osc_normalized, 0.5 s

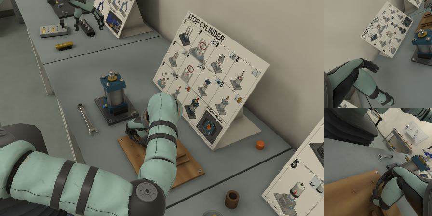R 457 -98 11, 0 0 -100, -40 92 0, 4, tips 14 26 90, 15 49 92, 6 36 58. L 470 331 212, 0 0 -100, -94 34 0, 74, tips 12 4 105, 20 -82 105, 6 -83 105. Camera 221 -711 687, 36 68 -64, 88 -47 0

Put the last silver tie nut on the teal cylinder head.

[-0.018, 0.141, 0.398, -0.001, -0.002, 0.117, 0.96, 0.000, 0.000, 0.000, 0.000, 0.000, 0.000, 0.000, 0.000, 0.000, 0.001, -0.002, 0.000, 0.000, 0.000, 0.000, -0.84, 0.000, 0.000, 0.000, 0.000, 0.000, 0.000, 0.000, 0.000, 0.000]
